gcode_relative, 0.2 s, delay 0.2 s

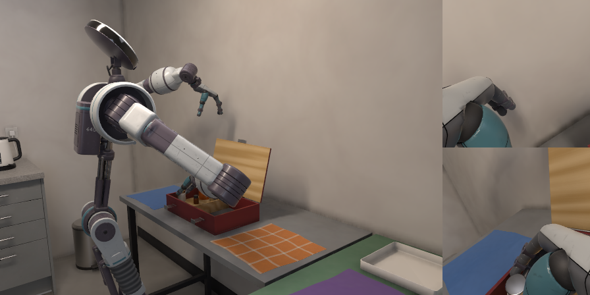R 340 86 941, -46 60 -65, 79 61 1, 30, tips 21 32 153, 29 80 154, 6 85 154. L 607 276 1306, 0 0 -100, -99 -12 0, 119, tips 22 14 152, 30 -130 154, 6 -130 154. Base. Camera -338 -1608 1493, 47 87 -18, 88 -48 -3

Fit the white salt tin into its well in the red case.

T1 G91 G1 X0.2 Y0.5 Z-3.8 A-1.0 B0.5 C0.0 S15.6
